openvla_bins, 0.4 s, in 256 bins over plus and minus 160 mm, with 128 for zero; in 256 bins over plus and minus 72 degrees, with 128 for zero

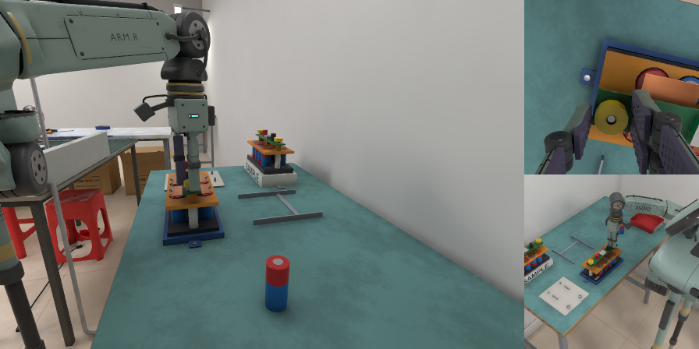R -137 7 508, -2 96 29, -49 -27 83, 34. Camera 284, 2 -96 -29

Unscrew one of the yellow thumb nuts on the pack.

128 128 128 126 214 154 72
